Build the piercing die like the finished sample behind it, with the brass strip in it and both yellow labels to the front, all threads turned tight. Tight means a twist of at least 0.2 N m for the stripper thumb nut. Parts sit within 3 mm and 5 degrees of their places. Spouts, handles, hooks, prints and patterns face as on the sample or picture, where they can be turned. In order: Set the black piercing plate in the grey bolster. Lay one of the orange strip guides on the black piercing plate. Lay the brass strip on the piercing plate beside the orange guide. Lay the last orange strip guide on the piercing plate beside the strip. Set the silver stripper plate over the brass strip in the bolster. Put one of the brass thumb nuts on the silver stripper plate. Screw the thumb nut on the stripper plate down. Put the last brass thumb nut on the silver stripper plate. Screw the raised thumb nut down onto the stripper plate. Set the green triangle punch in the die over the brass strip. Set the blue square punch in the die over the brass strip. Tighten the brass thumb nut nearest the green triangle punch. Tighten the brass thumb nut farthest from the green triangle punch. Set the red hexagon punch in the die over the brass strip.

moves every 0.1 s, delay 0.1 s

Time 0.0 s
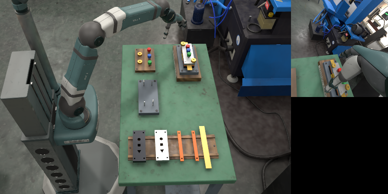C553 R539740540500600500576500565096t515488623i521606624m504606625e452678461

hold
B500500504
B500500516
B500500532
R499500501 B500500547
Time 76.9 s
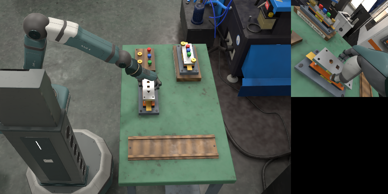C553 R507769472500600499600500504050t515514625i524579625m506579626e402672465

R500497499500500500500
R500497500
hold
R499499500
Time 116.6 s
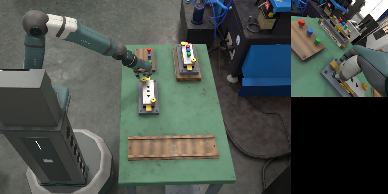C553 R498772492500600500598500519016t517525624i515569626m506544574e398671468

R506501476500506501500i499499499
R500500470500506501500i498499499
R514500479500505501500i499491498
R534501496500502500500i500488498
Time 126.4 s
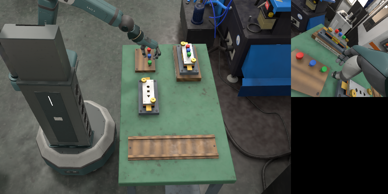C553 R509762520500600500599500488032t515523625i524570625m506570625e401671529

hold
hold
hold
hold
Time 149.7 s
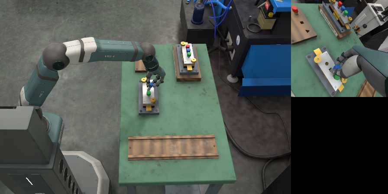C553 R510763473465593489588537529013t515533625i524560626m506562625e423683437

hold
R500501500500500500500
R501502501
R501503501
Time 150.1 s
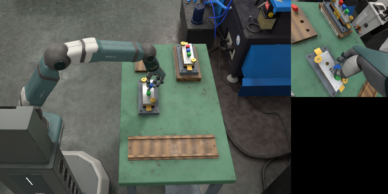C553 R510764473464593489588538529013t515533625i524560626m506562625e423683438

hold
R500501501
R501500501
R501500502
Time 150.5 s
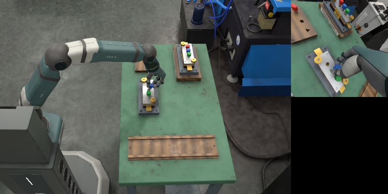C553 R510765473464593489588538529013t515533625i524560626m506562625e424684438

R500500501501500498500
R498500500502500493500
R495499498504500489500
R493500497505500487500
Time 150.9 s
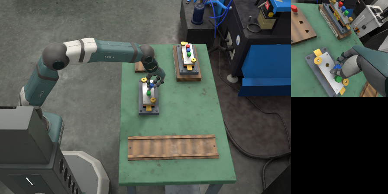C553 R510765474470595491590531530013t514533624i524560626m506563625e422683437

R493500497505500486500
R493501497504500487500
R493501497504500488500
R494502498504500490500
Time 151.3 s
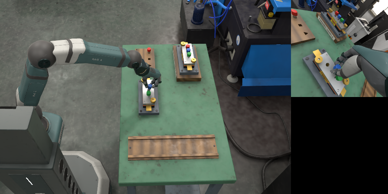C553 R508766473488599498594512532013t514533624i524560626m506563625e412677434

R495502498503500491500
R497502499
hold
R500500500500500500500
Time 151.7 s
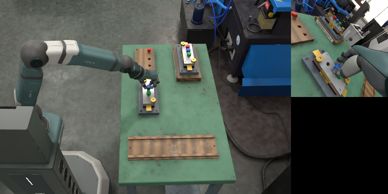C553 R507766472499600501595501532013t514533625i524560626m506563625e407674432

hold
hold
R500502500
R500504500501501500500
R499506499
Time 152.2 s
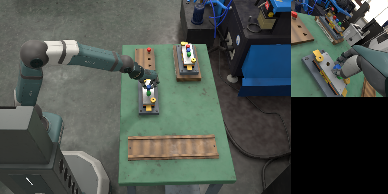C553 R507767472499600501595501532013t514533625i524560626m506563625e407674432

R499506499501501499500t500506498i500496498m500496498
Rt500502500i500499500m500499500
Rt500499500i500501500m500501500
Rt500497500i499504500m500504500
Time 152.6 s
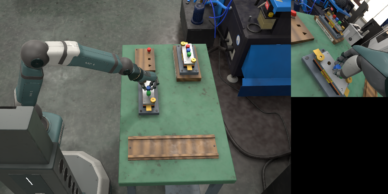C553 R506769472500600503595500531014t514532625i524559625m506562625e407675432

Rt500495500i500506500m500505500
Rt501490500i500511500m500510500
Rt501493500i500508500m500505500
Ri500504500
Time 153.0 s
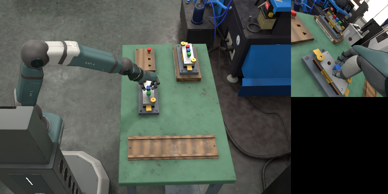C553 R506769472500600503595500531026t514527625i524566626m506569625e407675432

hold
Rm501499500
Rt500501500
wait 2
R500492500
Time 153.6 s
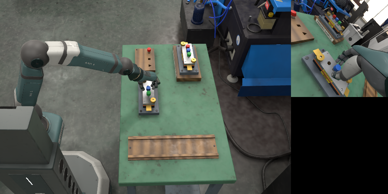C553 R506769472500600503595500531032t515523625i524570626m507571625e407675432

R500484500
R500482500
R500486500
R500493500
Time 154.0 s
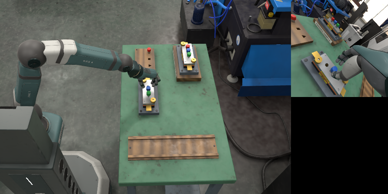C553 R506763472500600503595499531032t515524625i524570626m507571625e405674431

hold
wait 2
Rt500499500i500502500m500499500
Rt500491501i499510502m499491494
Rt500479501i496523501m498481479
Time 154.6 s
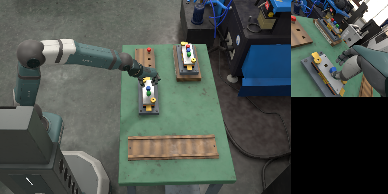C553 R506762472500600503595500531032t515523625i524572626m507570625e405673431

Rt500471500i496529499m499475461
Rt500473497i494523496m501484460
Ri494512497m501495476
Ri496504498m501498491
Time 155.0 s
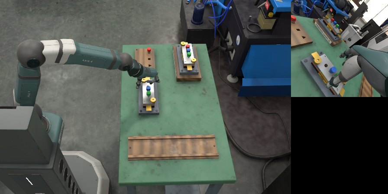C553 R506762472500600503595500531065t515492624i518602625m506544582e405673431

Rm500500495
hold
Rt500512501i500489501
R501501497498497499500t501517500i500482497m500500499
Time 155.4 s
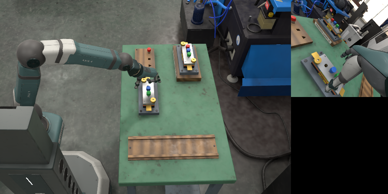C553 R506762472500600503595500531071t515488623i515605624m506544575e405673431

R502501495496495498500t500515497i500484495
R502502494495493498500t500511491i501485483
R502503494494493498500t501512484i501488486
R502503493494493498500t501511486i501490490
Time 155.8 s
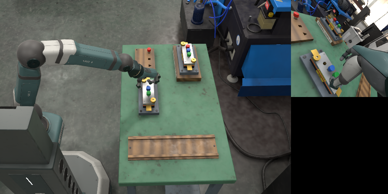C553 R507763470502600497593499538038t516509618i516580613m506544574e405674431

R502502493494493498500t500511491i500497497
R501502493494493498500t499503497i500496500
R502503493494492498500t500505499
R502503493494493498500t500504499i500496499m500500499
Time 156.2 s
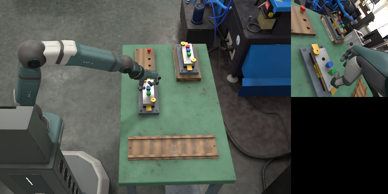C553 R508764467506599488588500547024t516519607i517573608m506544574e405674430

R502503493494493498500t501503500i500499500m500499500
R501502493494493498500t501503499i501494498m500500499
R502502493494493498500t500499500i500500501m500500501
R502502494494493497500t500499500i500502500
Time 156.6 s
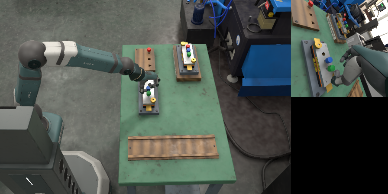C553 R509765463511598481583502556017t517524606i517568607m506543574e406674430

R502503494494493497500
R501503493494493498500i500502500
R502503493494493498500
R502502493494493498500
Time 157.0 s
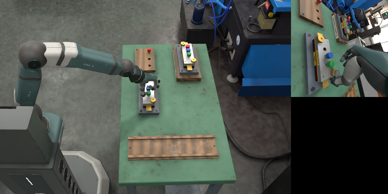C553 R510766460516595474576504564020t517522606i517572607m506543575e406674430

R502503493494493498500
R502505494496495499500
R502508495497498499500
R503511495
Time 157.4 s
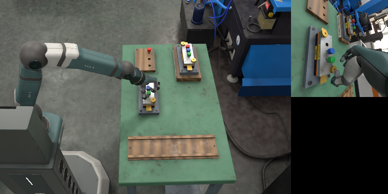C553 R511768458521593469571507570020t517522606i517572607m506543575e407674430

R503512495
R503512496500501500500
R502511496
R502511496500501500500
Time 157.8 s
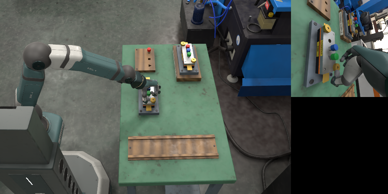C553 R512773456521592468571508570020t517522606i517572607m506544575e410675430

R502510496
R502506498
R501502499
hold
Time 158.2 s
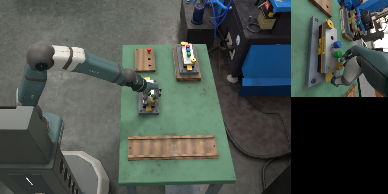C553 R513776455521592468572508569020t517522606i517572607m506544575e412676430

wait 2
Rt500505500i500495500
hold
Ri500495500
Rt501502500i501495500
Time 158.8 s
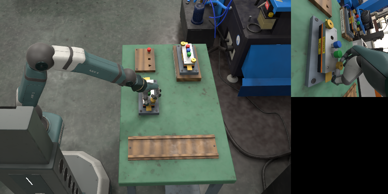C553 R513776455521592468572508569013t517527606i517567608m506543575e412676430

Ri501495500
Rt501502500i500501500
Rt500498500i500499500
Rt500505498i501492497m500500498
Rt501513495i503485493m500500497
Rt502518492i504481489m500500497
R500500499501502501500m500500497
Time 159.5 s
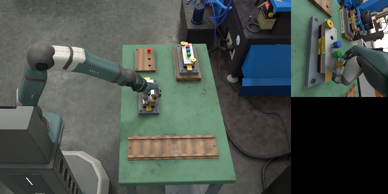C553 R513776455521592468572508569010t518529606i518565608m506544572e412676430

R500500499507511505500t502518491i504480489m500500497
R501500499513522510500m500500497
R501500498517529512500m500500497
R500501497519533511500m500500497
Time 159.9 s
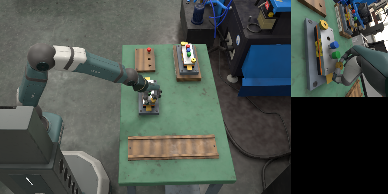C553 R513776455506597477584508554010t516529606i518564608m506544569e414677430

R499501497520535508500
R498501497521536505500t503519490m500500497
R498502497522536503500
R497502496522534501500
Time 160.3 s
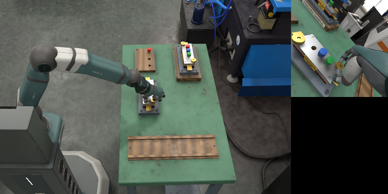C553 R513776456492600503599507515010t515529607i519565608m506544566e414677429

R497503497521531498500t506519490m500501498
R497503497519526496500
R497503498512516497500
R498503498505507500500
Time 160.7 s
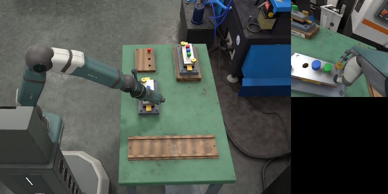C553 R512776456505593537596507471010t513529606i519565608m506545563e411675428

hold
hold
Rt506515493i501485492
Rt502505498i500494498
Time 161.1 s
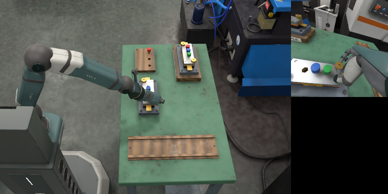C553 R512776456505592539595507469010t513529606i519565608m506545563e411675428

Rt500499500i501501500
Rt499496501i501503500
Rt498494501i500505500
Rt501494501i499507500m500499505
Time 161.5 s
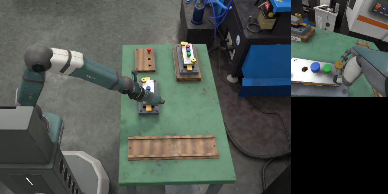C553 R512777456505592539595508469015t513526607i518568608m506545563e411676428

Rt503497500i499505500m500498507
Ri499502499m500499508
Rt502500499m500500506
Ri499499500m500501504
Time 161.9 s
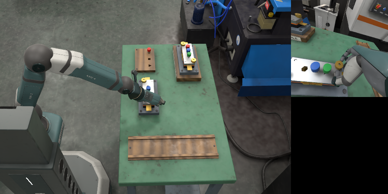C553 R512777456505592538595508469020t515523607i517572608m506543571e411676428

Rt501500499
Rt501500500
Rm500500501
R500499500499498500500
R501499501492489502500
R501499501484479504500
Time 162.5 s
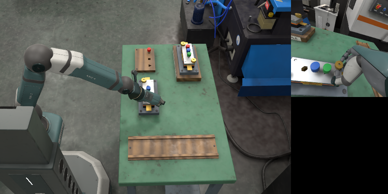C553 R512776456505592538595508469020t516522606i517571608m506544574e411675428

R502499501480472504500
R501499502479468502500
R501499502479466499500
R500499502479465496500
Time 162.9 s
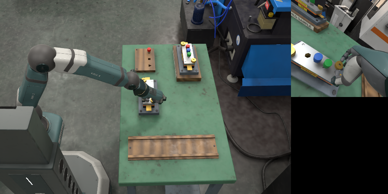C553 R512776455491599511600508504020t517522606i517571608m506544574e414677429

R500499502479464493500
R500499503480466491500
R500500502482469489500
R499500502484473488500
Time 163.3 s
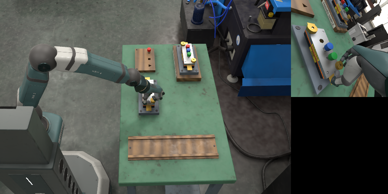C553 R513776455503598479587508550020t517522606i517571608m506544574e414677430

R498500501490483492500
Rt501505500i501495500
R501500500
Ri501495500
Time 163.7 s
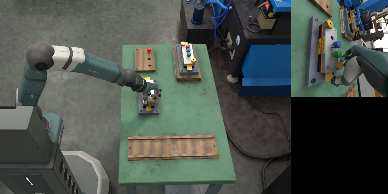C553 R513776455521592468572508569018t517523606i517570608m506544574e412676430

R500500500i500495500
Rt500501500i500497500
Rt500498500i500499500
Rt500505497i501493496m500500499
Rt501512494i503486492m500500497
R500500500501502501500t502518492i504481489
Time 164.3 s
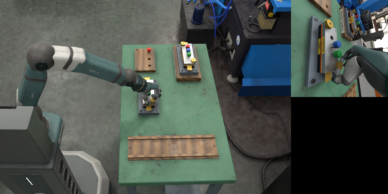C553 R513776455521592468572508569011t517528605i518565607m506544574e412676430

R499499499507511505500t501516493m500500497
R499500499513521510500t502518493i504480490m500500497
R499500498517529512500m500500497
R499500497519533511500m500500497
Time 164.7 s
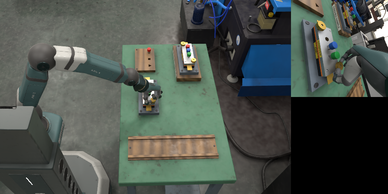C553 R513776455506597477584507554010t515529607i518565607m506544569e413677430

R498501496520535508500t505518490m500500497
R497501495521537506500
R496502495522536503500m500500497
R495503495522535501500
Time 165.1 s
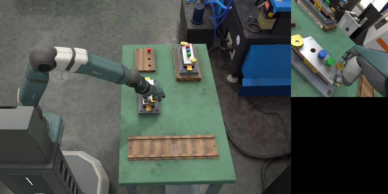C553 R512776456493599512600507504010t513529607i517565608m506544566e413677429

R494503495522532499500
R494504495520527497500i504480489m500501498
R494504494512517498500
hold
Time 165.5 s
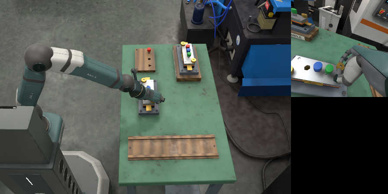C553 R512775457505593537596506472010t514530606i519566609m506544563e411675428

hold
hold
Rt502509497i500489495
Rt499500500i500499500
Rt500497500i500502500
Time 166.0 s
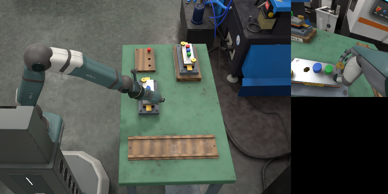C553 R512776457506592538595506470010t514530606i520566609m506545563e410675428

Rt499495501i500504500
R498501500t500492501i499506499m500499503
Rt501495500i498505498m500499506
Rt502497500i497502499m500500506
